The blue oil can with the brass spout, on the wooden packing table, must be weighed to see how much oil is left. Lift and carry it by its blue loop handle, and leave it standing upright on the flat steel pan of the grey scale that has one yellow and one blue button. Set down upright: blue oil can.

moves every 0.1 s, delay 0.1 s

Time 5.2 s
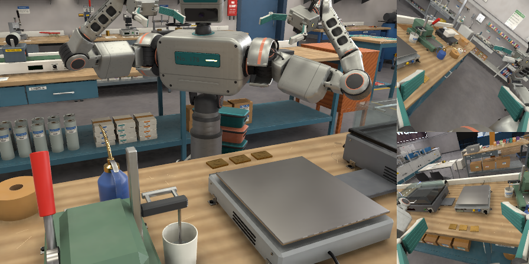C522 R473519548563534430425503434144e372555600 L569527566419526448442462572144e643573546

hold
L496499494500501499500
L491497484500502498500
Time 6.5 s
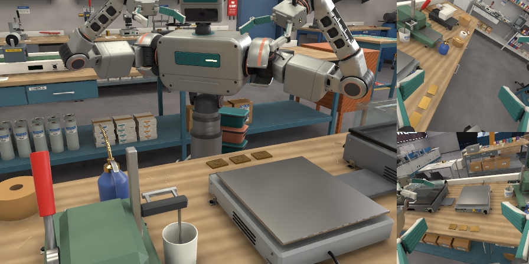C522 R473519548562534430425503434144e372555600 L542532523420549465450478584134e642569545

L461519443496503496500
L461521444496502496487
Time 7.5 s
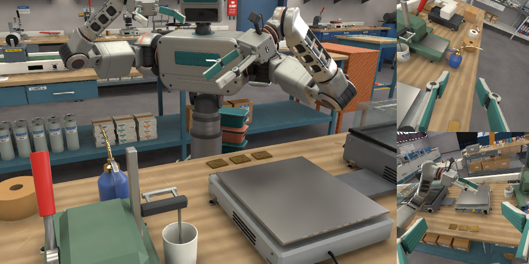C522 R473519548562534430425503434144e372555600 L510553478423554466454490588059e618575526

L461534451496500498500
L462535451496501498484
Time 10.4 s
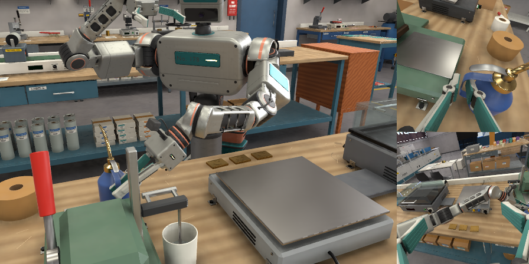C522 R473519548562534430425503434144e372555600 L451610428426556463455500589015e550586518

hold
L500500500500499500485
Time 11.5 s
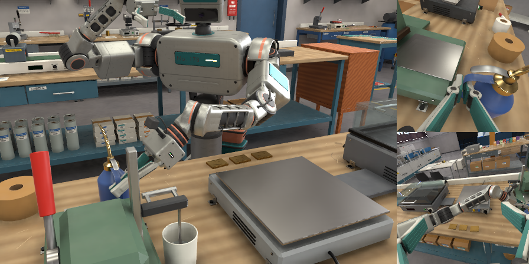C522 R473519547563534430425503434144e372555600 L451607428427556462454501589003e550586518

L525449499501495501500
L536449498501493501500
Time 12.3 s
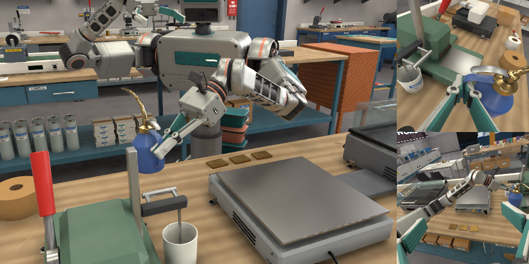C522 R473519548563534430425503434144e372555600 L480581425435556448438501578003e574580514

L569494495501489500500
L569496495501489500500
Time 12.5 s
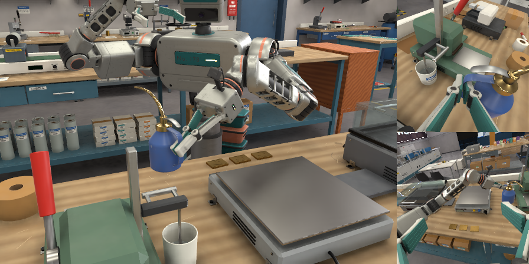C522 R473519548563534430425503434144e372555600 L492580424439556444433501574003e583580515

L569499495501489501500e545507512
L569499495500489501500
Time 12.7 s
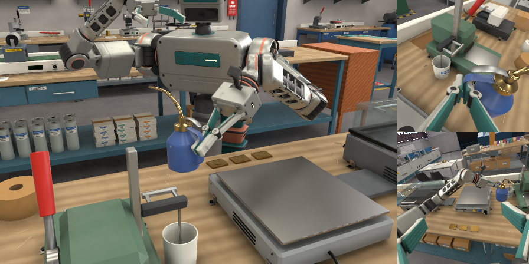C522 R473519548563534430425503434144e372555600 L504579423443556440428501570003e591581516

L569500495500489501500
L569499495500489500500
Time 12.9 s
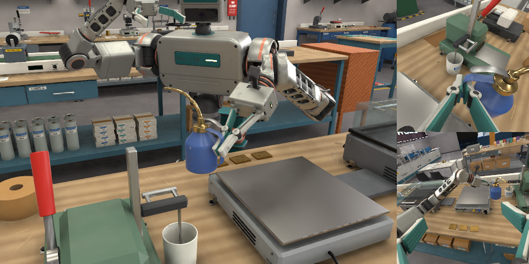C522 R473519547563534430425503434144e372555600 L516579422447556437424500565003e599582519

L569499496501489500500
L568500496501488500500
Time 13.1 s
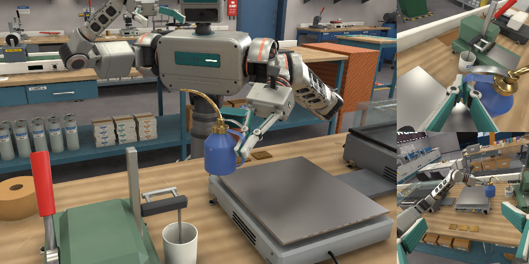C522 R473519548563534430425503434144e372555600 L528579421451556433420501560003e607583521

L569500496501488501500
L568502496501489501500
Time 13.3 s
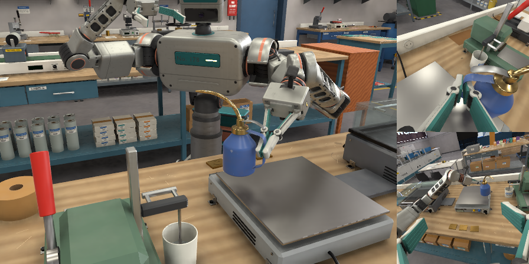C522 R473519548563534430425503434144e372555600 L539579421456556430416501554003e613582524

L565503496500491501500
L559506496500492500500
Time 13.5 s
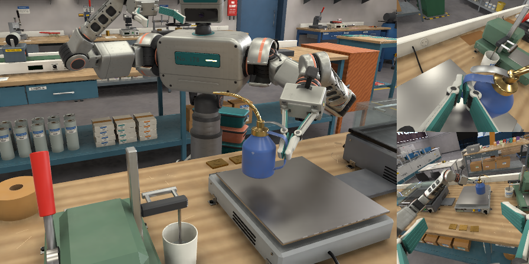C522 R473519548563534430425503434144e372555600 L551580420460556427412500548003e620582528

L549508496
L539510496501496500500
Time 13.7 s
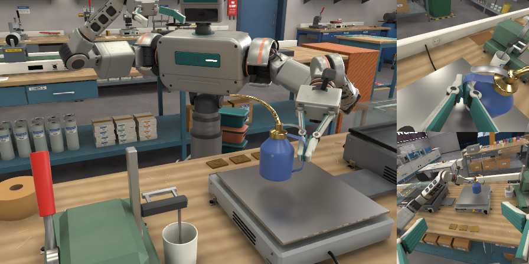C522 R473519548563534430425503434144e372555600 L561581419463556425410500544003e626581532

L500499500500500500500
hold
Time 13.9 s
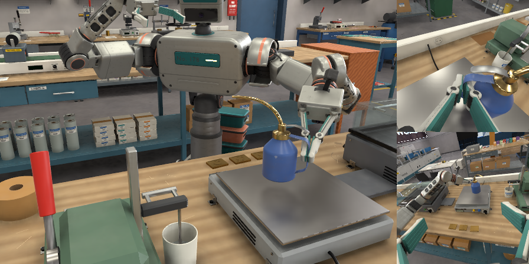C522 R473519547563534430425503434144e372555600 L561581419464556425410501544003e626581532

L501498501500500501500
hold
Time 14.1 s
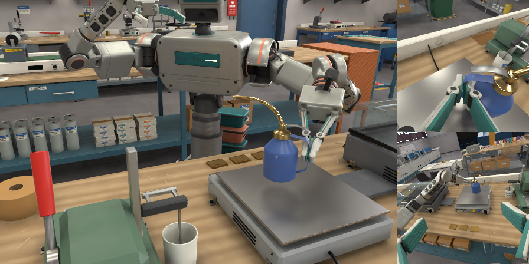C522 R473519548563534430425503434144e372555600 L561581419464556425410501544003e626581532

hold
L502500502500496501500
L504500505500492501500
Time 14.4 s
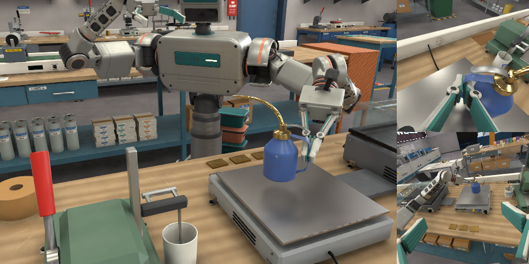C522 R473519548563534430425503434144e372555600 L561581419464556425410501544003e626581532

L506500509501486501500
L506501512501482500500
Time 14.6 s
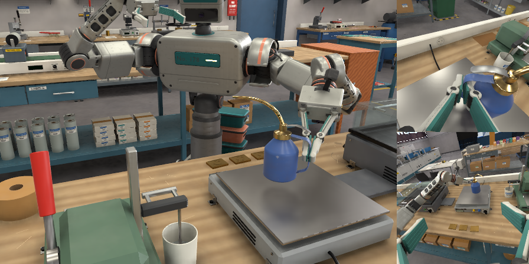C522 R473519547563534430425503434144e372555600 L562581420468555423408501539003e627581533

L507502514501479500500
L506504514500479500500
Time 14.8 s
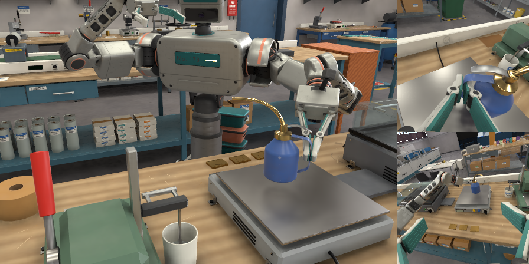C522 R473519548563534430425503434144e372555600 L563581421474556421405500531003e627581533

L504506513500481501500e503486499
L502507510500485501500e507471500
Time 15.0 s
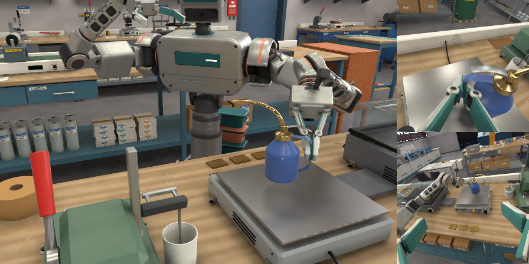C522 R473519547563534430425503434144e372555600 L564582424485556418402501519003e627581533

L503508509500487501500e510459501
L505511507501490501500e510464503
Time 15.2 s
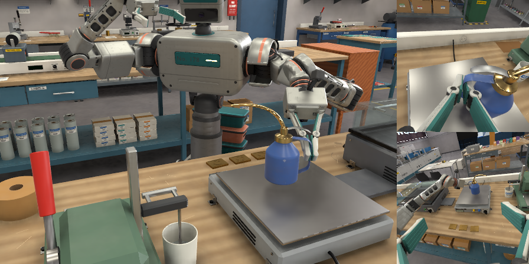C522 R473519547563534430425503434144e372555600 L565584425494555417400501508003e628577532

L505515505501493501500e507475503
L503515502e505487503
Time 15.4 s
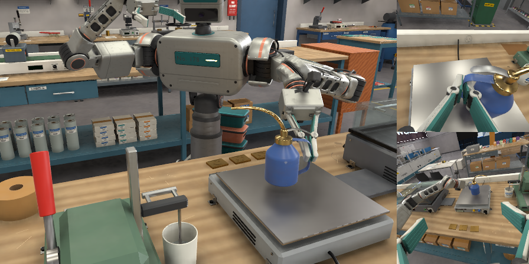C522 R473519548562534430425503434144e372555600 L565586427500555417400501500003e630568533

L500513502e503494502
L500509502e501498501
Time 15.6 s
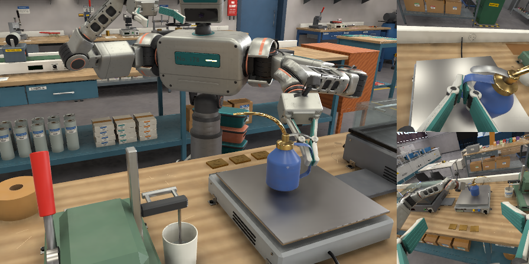C522 R473519547562534430425503434144e372555600 L566588427502556417400501499003e630567533

L499506501e501499501
L500503500500500501500
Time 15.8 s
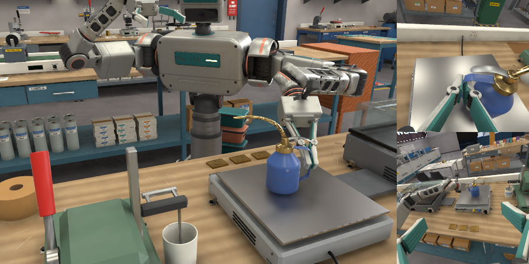C522 R473519548563534430425503434144e372555600 L566590428501556417400501499003e630567533

hold
hold
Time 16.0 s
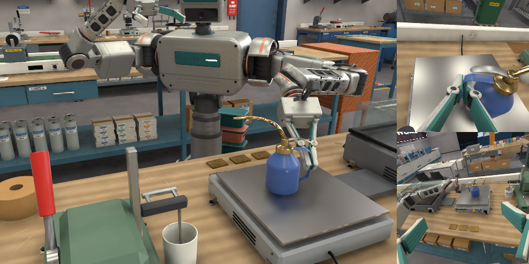C522 R473519548563534430425503434144e372555600 L566591428501556417400500499003e631566534

hold
L500499500500500501500
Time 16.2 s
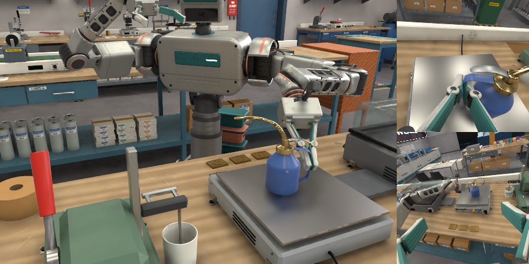C522 R473519548563534430425503434144e372555600 L566591427501556417400500499003e631566534

hold
hold
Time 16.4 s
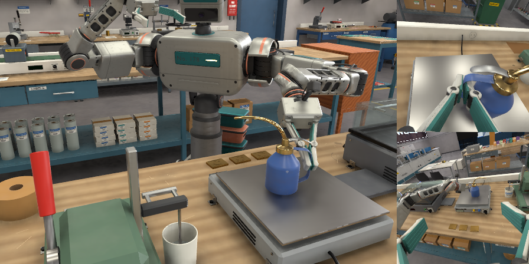C522 R473519548563534430425503434144e372555600 L566591428501556417400499499003e631567534

L500499500500500500500
L500499500500500500510
L500500500500500499509
hold
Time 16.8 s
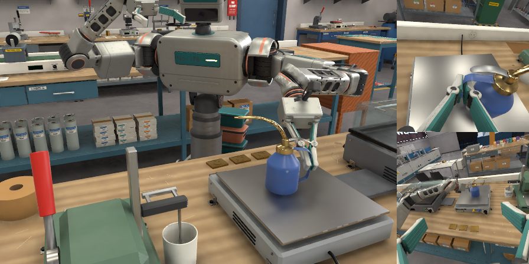C522 R473519548562534430425503434144e372555600 L566591427500556417400499499003e631567534

hold
hold
